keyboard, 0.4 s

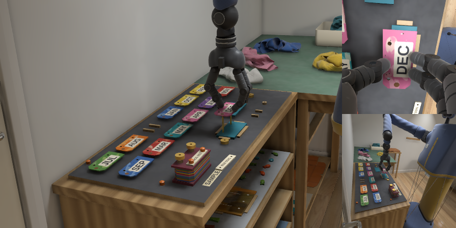R 143 511 1409, 1 100 0, 89 -1 -45, 30, tips 0 -26 177, 15 27 178, -15 27 178. Base. Camera 617, -2 36 93, 100 6 0

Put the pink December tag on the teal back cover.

> d8 s2 x15
